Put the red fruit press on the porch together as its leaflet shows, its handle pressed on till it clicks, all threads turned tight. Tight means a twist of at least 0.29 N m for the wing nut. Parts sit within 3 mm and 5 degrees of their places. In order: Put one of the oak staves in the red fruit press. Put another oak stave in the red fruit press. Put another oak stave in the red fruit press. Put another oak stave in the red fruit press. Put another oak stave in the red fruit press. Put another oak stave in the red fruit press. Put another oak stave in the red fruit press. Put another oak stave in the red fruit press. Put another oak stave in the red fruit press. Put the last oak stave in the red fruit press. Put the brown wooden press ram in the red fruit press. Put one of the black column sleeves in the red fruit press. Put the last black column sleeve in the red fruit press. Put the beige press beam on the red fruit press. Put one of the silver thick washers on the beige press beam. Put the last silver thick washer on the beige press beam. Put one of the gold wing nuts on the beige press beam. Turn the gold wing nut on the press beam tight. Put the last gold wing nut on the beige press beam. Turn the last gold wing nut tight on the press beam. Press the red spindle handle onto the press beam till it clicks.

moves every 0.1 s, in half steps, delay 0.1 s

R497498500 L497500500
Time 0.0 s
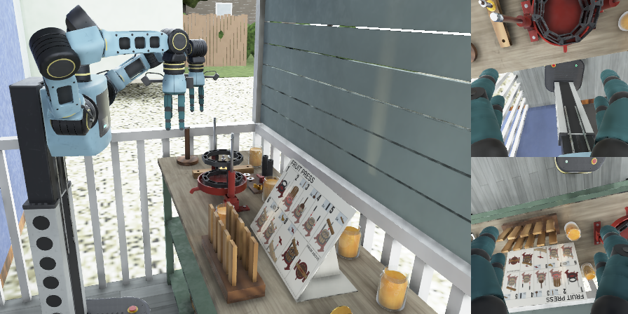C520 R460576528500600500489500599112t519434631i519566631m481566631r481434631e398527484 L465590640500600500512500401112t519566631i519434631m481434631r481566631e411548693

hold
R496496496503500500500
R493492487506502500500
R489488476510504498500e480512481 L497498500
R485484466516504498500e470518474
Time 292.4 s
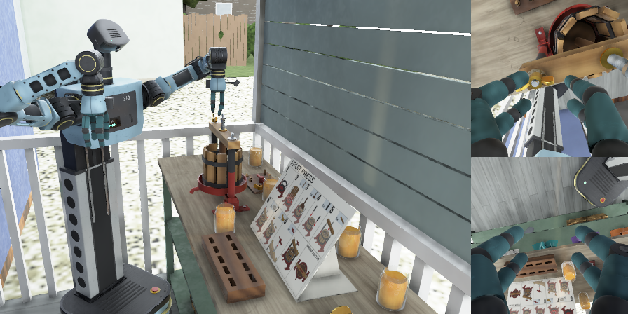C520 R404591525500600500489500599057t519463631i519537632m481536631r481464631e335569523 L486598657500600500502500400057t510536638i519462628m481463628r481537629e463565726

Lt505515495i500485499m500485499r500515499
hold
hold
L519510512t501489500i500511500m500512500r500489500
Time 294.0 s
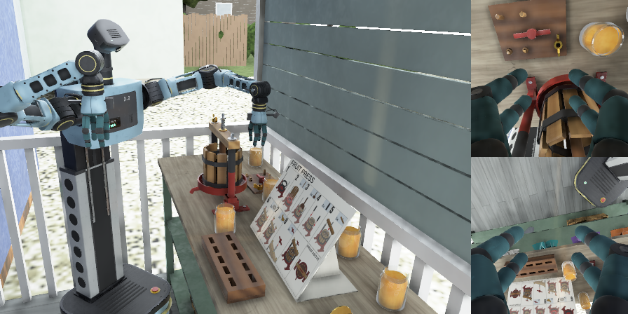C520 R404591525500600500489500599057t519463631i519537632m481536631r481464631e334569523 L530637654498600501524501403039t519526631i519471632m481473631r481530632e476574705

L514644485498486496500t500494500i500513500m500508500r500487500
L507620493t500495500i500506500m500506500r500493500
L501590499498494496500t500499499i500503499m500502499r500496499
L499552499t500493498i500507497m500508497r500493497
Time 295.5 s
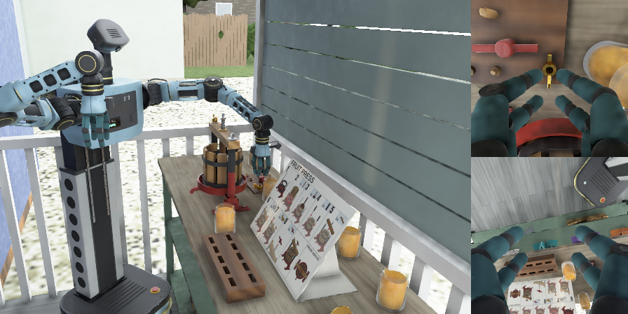C520 R404591525500600500489500599057t519463631i519537632m481536631r481464631e334569523 L534665652500600500532500405014t519515631i519485631m481485631r481515632e478584699

L497520500
L497540500
L499554501
L499556501
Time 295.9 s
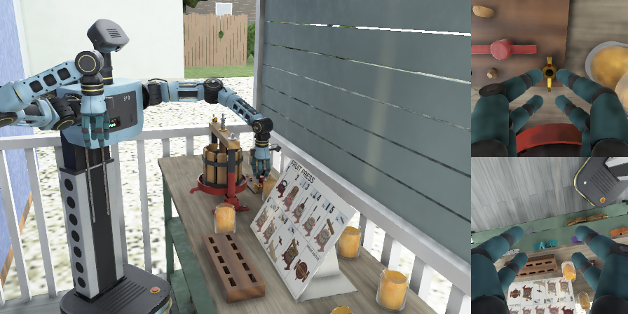C520 R404591525500600500489500599057t519463631i519537632m481536631r481464631e334569523 L534671652500600500532500405014t519515631i519485631m481485631r481515632e479587697

L497552503
L497544503
L497526503
L497512500
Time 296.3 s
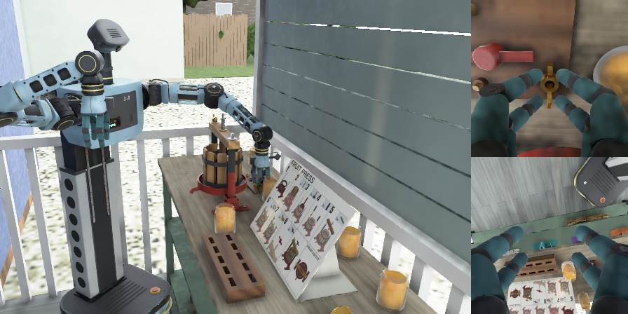C520 R404591525500600500489500599057t519463631i519537632m481536631r481464631e334569523 L534679652500600500532500405014t519515631i519485631m481485631r481515632e479591695

hold
hold
hold
Lt500495500i500505500m500505500r500494500
hold
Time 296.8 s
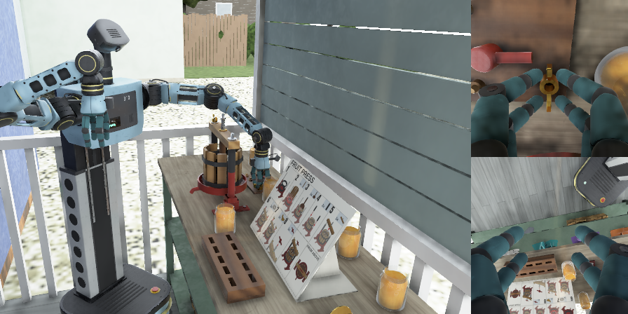C520 R404591525500600500489500599057t519463631i519537632m481536631r481464631e334569523 L534679652500600500532500405014t519515631i519485631m481485631r481515632e479591695

Lt500494500i500505500m500505500r500494500
Lt500494500i500505500m500505500r500494500
Lt500494500i500505500m500505500r500494500
Lt500497498i500504498m500504498r500495497
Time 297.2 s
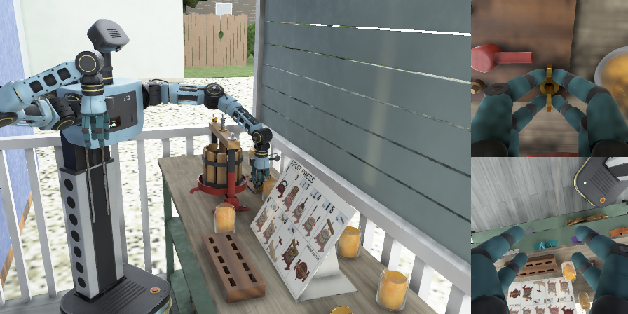C520 R404591525500600500489500599057t519463631i519537632m481536631r481464631e334569523 L534679652500600500532500405003t519509632i519489632m481490632r481509632e479591695

Lt500492495i500514493m500513493r500486492
Lt500487492i500522488m500522488r500478487
L499500501t500485492i500524486m500524486r500476486
Li500523487m500523487
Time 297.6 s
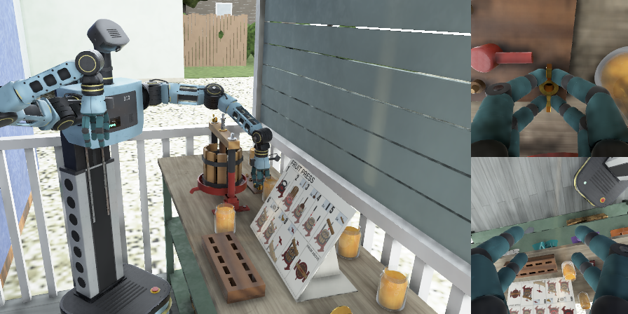C520 R404591525500600500489500599057t519463631i519537632m481536631r481464631e334569523 L534680652500600500532500405000t519507630i519491631m481491631r481507631e479591695

hold
hold
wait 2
L499476501
L499450501
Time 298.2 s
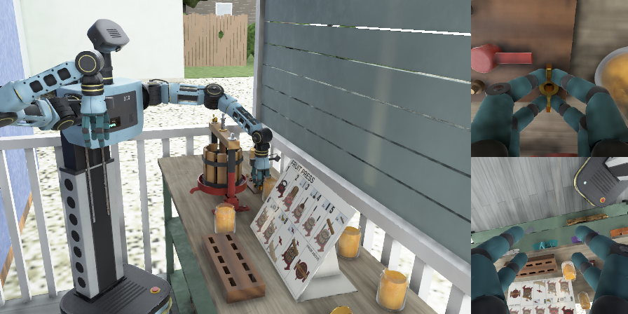C520 R404591525500600500489500599057t519463631i519537632m481536631r481464631e334569523 L534680652500600500532500405000t519507630i519491631m481491631r481507631e479591695

L497416500499502501500
L494392497499506501500e496446518
L488372489500510500500
L482358481500512500500
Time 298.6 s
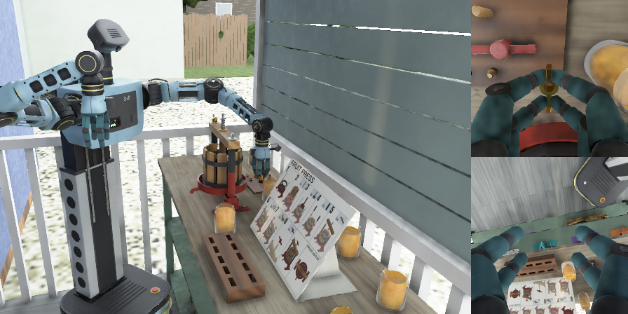C520 R404591525500600500489500599057t519463631i519537632m481536631r481464631e334569523 L533662651500600500529500404000t519507630i519491631m481491631r481507631e478582699

L474354470500514500500
L466354460501516501500
L458360449501518501500
L450364439501520501500
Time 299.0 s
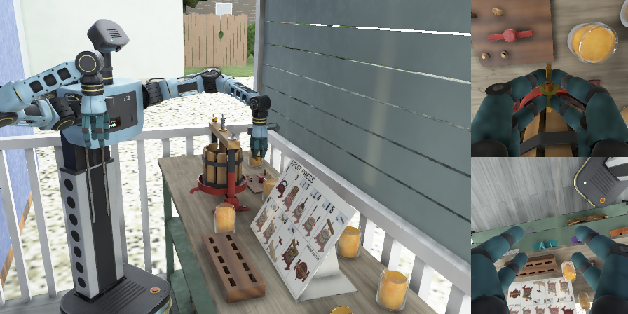C520 R404591525500600500489500599057t519463631i519537632m481536631r481464631e334569523 L529640646501600500522500402000t519507630i519491631m481491631r481507631e477575701

L444372431501520501500
L437378424500520503500e489448454
L433386417500520503500e487448444
L428392413499520501500
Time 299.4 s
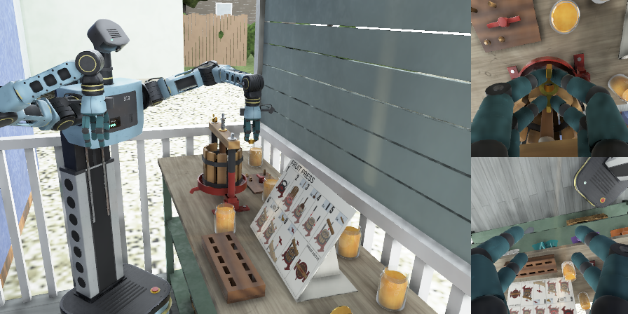C520 R404591525500600500489500599057t519463631i519537632m481536631r481464631e334569523 L518616632500600500509500400000t519507630i519491631m481491631r481507631e474563695

L425398407500520500500
L422406405500518500500
L424414406500516500500
L427424411499512501500
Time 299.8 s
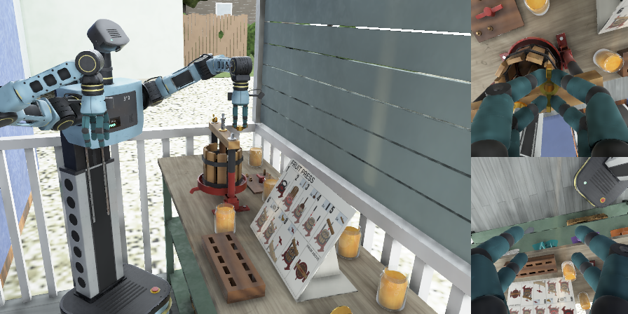C520 R404591525500600500489500599057t519463631i519537632m481536631r481464631e334569523 L506599615501600500498500400000t519507630i519491631m481491631r481507631e471556683

L437440427499510501500
L453458445
L472476471
hold
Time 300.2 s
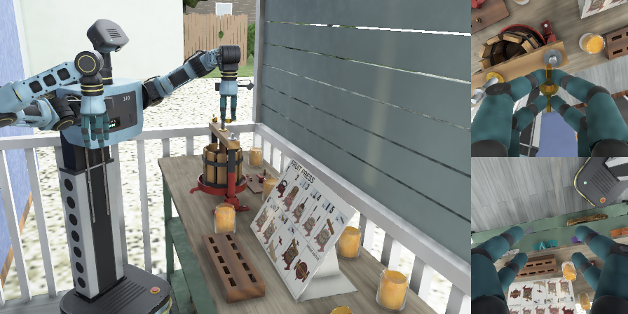C520 R403591525500600500489500599057t519463631i519537632m481536631r481464631e334569523 L497591603500600500493500400000t519507630i519491631m481491631r481507631e468553673

hold
L499498504
hold
hold
hold
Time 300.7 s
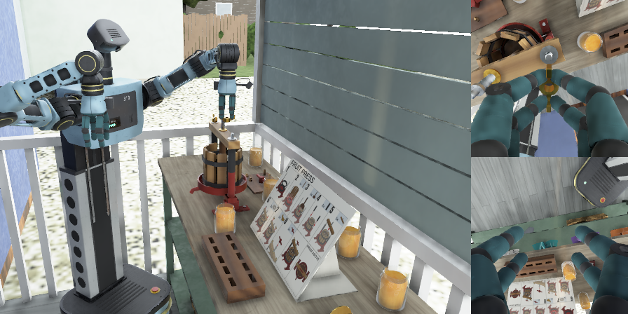C520 R404591525500600500489500599057t519463631i519537632m481536631r481464631e334569523 L496590603500600500493500400000t519507630i519491631m481491631r481507631e468553672

hold
hold
L500500506
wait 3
L511516503500502500500
L524532501
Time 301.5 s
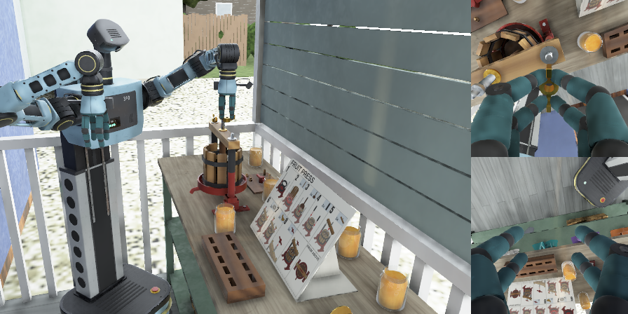C520 R404591525500600500489500599057t519463631i519537632m481536631r481464631e334569523 L497590603500600500493500400000t519507630i519491631m481491631r481507631e468553673

L530546501500504500500t500487494i500523487m500523487r500477487
L524548501
L514534502
hold
